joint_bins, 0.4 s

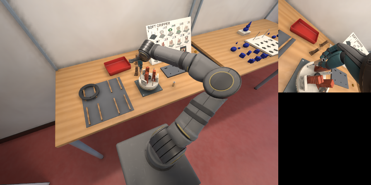R joints 80 49 93 108 -78 54 51, 524 -91 176, 0 0 -100, 97 -25 0, 8, tips 13 29 105, 20 50 105, 6 49 105. Torso joints 523. Base. Camera 8 130 662, 55 -22 -80, -38 -93 0

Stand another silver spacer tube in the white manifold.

125 127 120 133 121 123 135 0 128 128 128 128 128 128 128 128 128 128 128 128 128
